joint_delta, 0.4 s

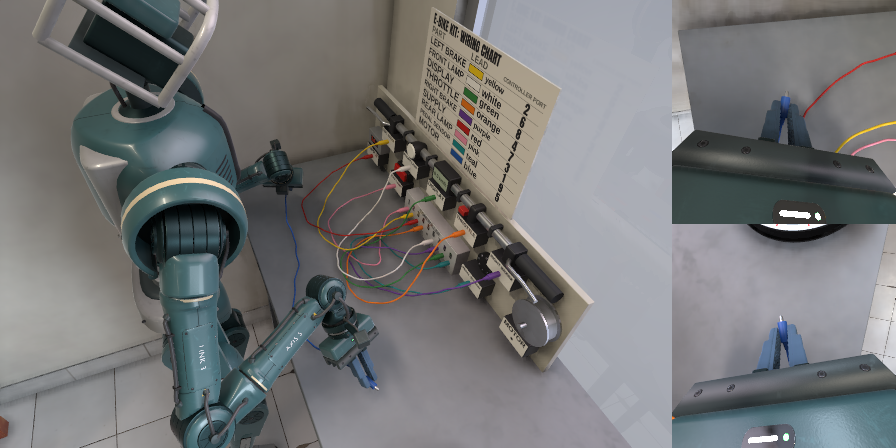R joints -17 33 -10 131 -8 -105 85, 301 -370 59, 22 -53 -82, -91 -41 2, 12. L joints -11 1 -17 126 -39 -107 70, 321 265 64, 21 54 -81, 93 -38 -1, 12. Torso joints 507. Base. Camera 90 -741 908, 26 67 -70, 93 -36 0

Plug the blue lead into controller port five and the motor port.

R521580567459634613381489 L597523366445551488480488
